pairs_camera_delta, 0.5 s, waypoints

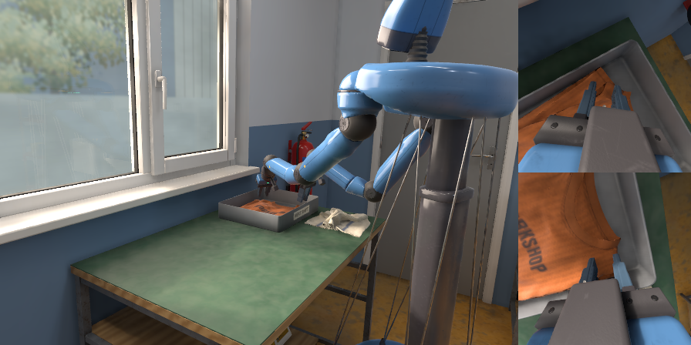R 214 130 1810, -22 91 35, 66 -12 74, 31. L 20 107 1907, -17 70 70, 96 -6 29, 31. Base. Camera 546, 2 -98 -20

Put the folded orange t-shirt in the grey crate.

R: position x=+9 y=+36 z=+15 rotation rx=-0.7 ry=+1.6 rz=-1.0 | L: position x=+3 y=+32 z=+18 rotation rx=+2.3 ry=+5.4 rz=+4.7 | base forward=+0 left=+0 turn_left=+0.0
